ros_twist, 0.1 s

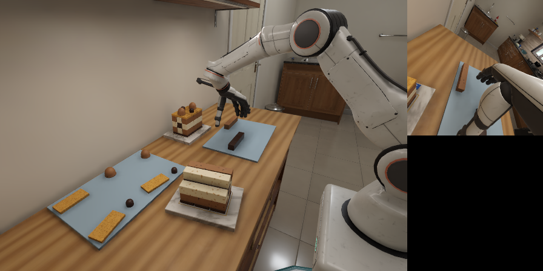R 650 -381 94, -2 1 -100, -23 -97 0, 136, tips 21 -24 171, 30 156 173, 6 157 173, -18 158 168, -40 154 141. Base. Camera 261 506 509, 46 -75 -47, -85 -52 -1

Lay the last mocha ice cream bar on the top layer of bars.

twist: {linear: {x: 0.070, y: -0.223, z: -0.048}, angular: {x: -0.01, y: 0.01, z: 0.55}}
gripper: {position: 0.136}
thumb: {thumb_x: 0.000, thumb_y: 0.000, thumb_z: 0.000}
index: {index_x: 0.000, index_y: 0.000, index_z: 0.000}
middle: {middle_x: 0.000, middle_y: 0.000, middle_z: 0.000}
ring: {ring_x: 0.000, ring_y: 0.000, ring_z: 0.000}
little: {little_x: 0.000, little_y: 0.000, little_z: 0.000}
cmd_vel: {linear: {x: 0.000, y: 0.000}, angular: {z: 0.00}}
